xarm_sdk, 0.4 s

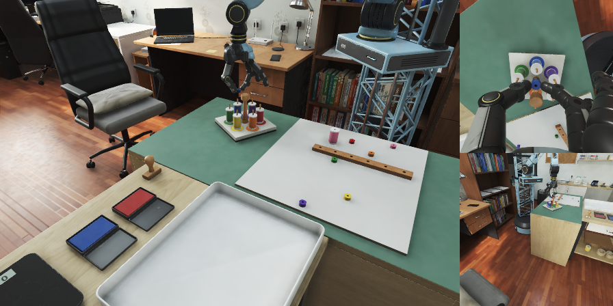R 709 72 944, -1 0 -100, -97 -22 1, 16, tips 0 -21 175, 30 110 168, 0 18 177, -30 110 167. Base. Camera 1014 1182 1390, -19 -81 -56, -97 24 -2
arm.set_servo_cartesian([708.7, 71.6, 944.0, 179.7, 0.1, -77.1])
arm.set_gripper_position(91)
arm.move_thumb(0.0, -21.4, 175.2)
arm.move_index(30.3, 110.1, 167.5)
arm.move_middle(0.0, 18.1, 177.4)
arm.move_ring(-30.3, 110.3, 167.4)
base.move(0.0, 0.0, 0.0)

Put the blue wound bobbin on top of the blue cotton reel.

arm.set_servo_cartesian([707.6, 70.8, 919.9, 179.9, 0.1, -76.9])
arm.set_gripper_position(10)
arm.move_thumb(0.0, -20.0, 174.9)
arm.move_index(30.3, 110.7, 167.4)
arm.move_middle(0.0, 15.5, 176.3)
arm.move_ring(-30.3, 110.7, 167.5)
